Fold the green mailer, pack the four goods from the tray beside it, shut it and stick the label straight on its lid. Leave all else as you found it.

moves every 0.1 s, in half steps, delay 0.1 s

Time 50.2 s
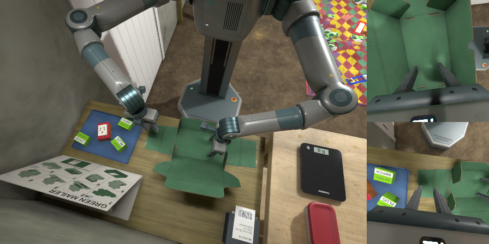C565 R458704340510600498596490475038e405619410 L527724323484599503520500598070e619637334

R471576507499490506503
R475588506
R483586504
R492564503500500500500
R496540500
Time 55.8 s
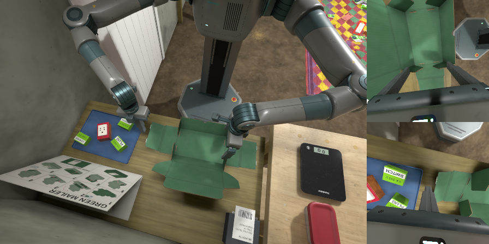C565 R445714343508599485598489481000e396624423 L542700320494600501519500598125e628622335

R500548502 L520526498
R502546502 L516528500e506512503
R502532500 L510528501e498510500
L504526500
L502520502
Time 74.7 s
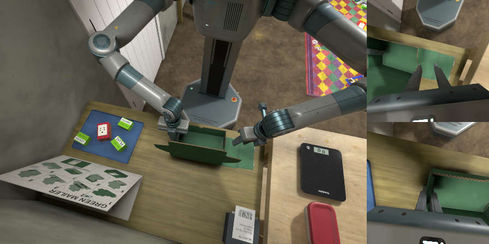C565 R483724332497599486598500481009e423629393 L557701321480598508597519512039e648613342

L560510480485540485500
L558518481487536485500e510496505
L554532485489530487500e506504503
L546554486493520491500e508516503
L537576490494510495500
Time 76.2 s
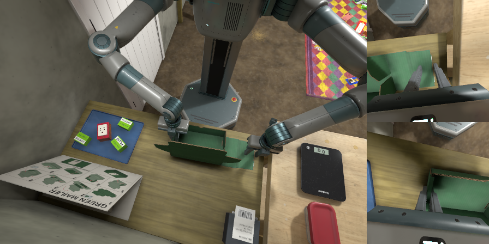C565 R483724332497599486598500480009e423629393 L575725315494600501598507480039e651622344

L490502503
L483498504
L481498506
hold
hold
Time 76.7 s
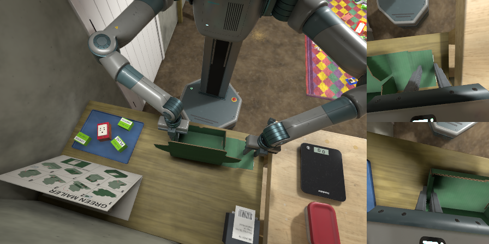C565 R483724332497599486598501481009e423629393 L574725315494600501598506480040e650622343

hold
L494490503
L494482503
L492474503
L490468503
Re504510498 L485464505e494480497
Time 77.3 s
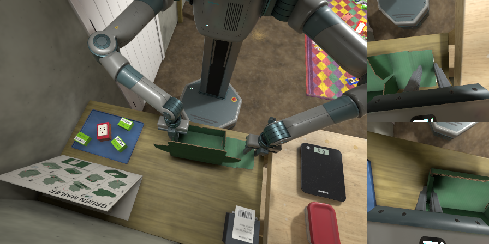C565 R483724332497599486598501481009e423629393 L574723315494600501598506480040e650622343

L480460504
L475460506
L469460507
L465464509
L463466510
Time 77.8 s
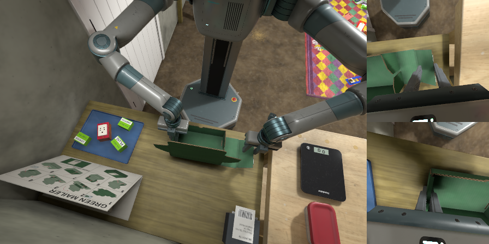C565 R483724332496599486598501480009e423630393 L570715316494600501598506480040e649617343

L459470510
L459476510
L469486509
L481494506
hold
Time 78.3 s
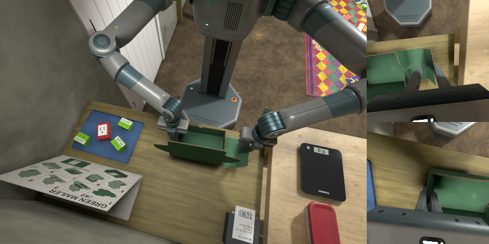C565 R483724332497599486598501480009e423630393 L564709317495600501598506480040e645614341

hold
hold
L518512498500502502497
L543520494498500504496
L563522490491500507500
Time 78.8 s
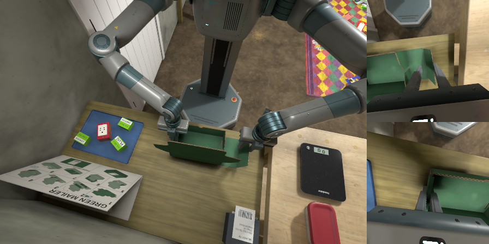C565 R483724332497599486598501480009e423630393 L565709317494600501598506480036e645614341

L571516489485498509496e576512541
Re504504496 L573510489483498508500e576506543
L569508489483498508496
L547504492487500507500
L522502498494500503496
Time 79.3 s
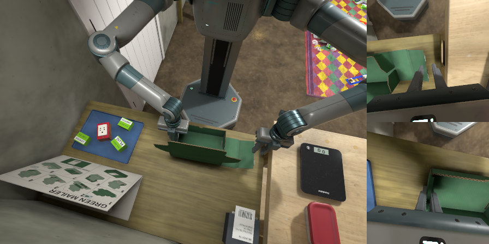C565 R483724332497599486598500480009e423629393 L581713314488599490597510480028e661617350

hold
L498498500500500498496
hold
L500498502500500500496
hold
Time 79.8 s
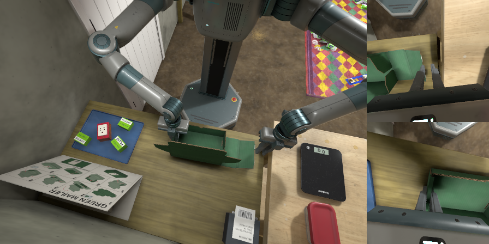C565 R483724332497599486598500480009e423629393 L582713313487599489597510479016e664617352

L500500502498500500496
hold
L498498502500500500497
hold
L498498502500500500497
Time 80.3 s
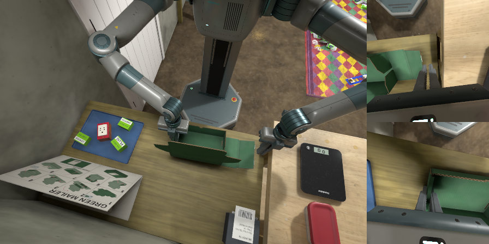C565 R483724332497599486598500480009e423629393 L582713313487598488597510479008e665617352

hold
L498502502
L500516502
L500534502
L500546502
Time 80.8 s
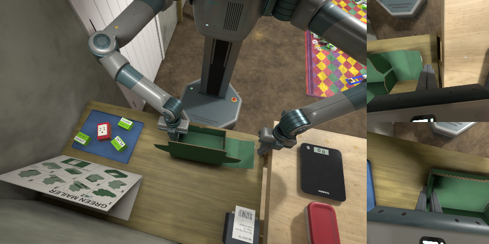C565 R483724332497599486598500480009e423629393 L582715313487598488597510479001e664618352

L500546502
L500532502
L496514502
L483498504
L469490507
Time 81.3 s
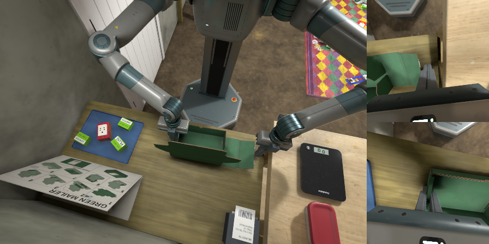C565 R483724332497599486598500480009e423629393 L582723313487599488597510480001e663622351

L457484510
L451480511e464486474
L443478513
L432480514
L428482513
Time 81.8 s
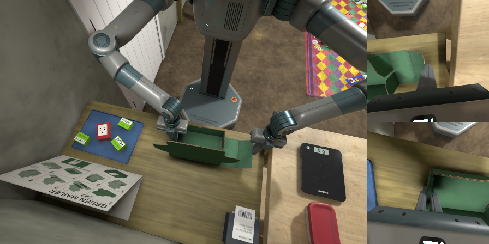C565 R482724332496599486598501480009e423629393 L575718315488599488598509480000e658620348

L428486513
L447476507
L455460506500500500509
L455452506
L453452508500500502526
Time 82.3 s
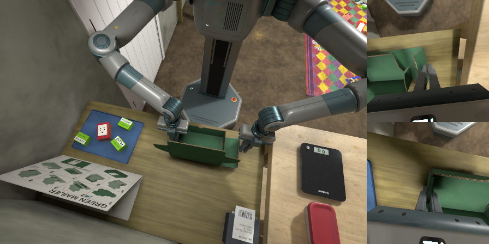C565 R483724332496599486598501480009e423629393 L562712317488599489597510480008e649617343

L449456505501500506500
L447462505501500510516
L443474505502500516500
L441484506504500520500e488506495
L457492506502500516500
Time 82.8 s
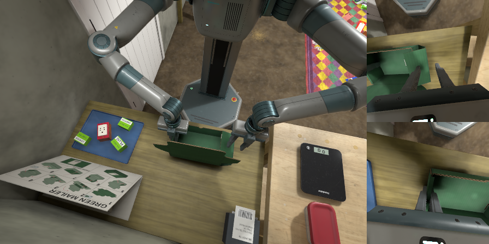C565 R483724332496599486598501480009e423629393 L551704318481598490596516480050e644614340

L478496504501500510500
hold
hold
L500500502
hold
